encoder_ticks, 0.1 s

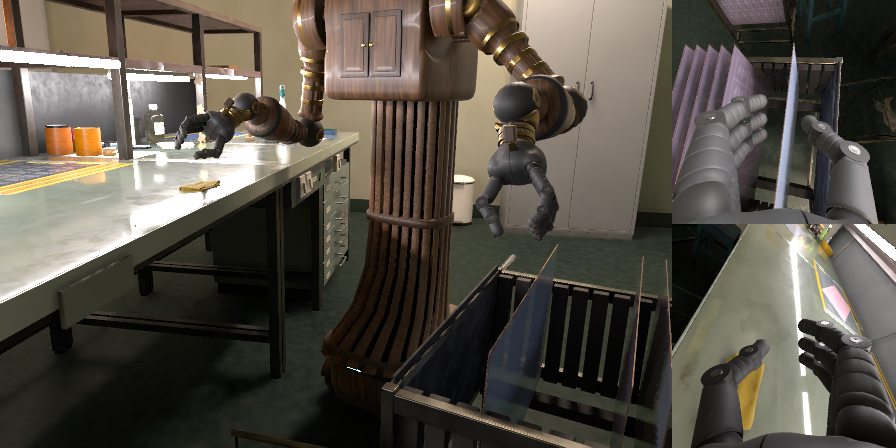R joints -15 13 126 11 -43 47, 556 -255 909, 92 10 -38, 35 -66 66, 33, tips 0 -26 145, 23 25 146, 0 25 147, -23 25 147. L joints 3 46 95 27 -62 103, 589 552 841, 57 25 -78, 15 -97 -20, 40, tips 0 29 145, 23 -28 147, 0 -28 147, -23 -28 147. Torso joints 743. Camera 1411 790 1045, -79 -56 -24, -58 81 1
1883,2197,3477,2173,1561,2581,33,0,-26,145,23,25,146,0,25,147,-23,25,147,2077,2570,3133,2356,1341,3215,40,0,29,145,23,-28,147,0,-28,147,-23,-28,147,743

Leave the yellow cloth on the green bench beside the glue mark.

done
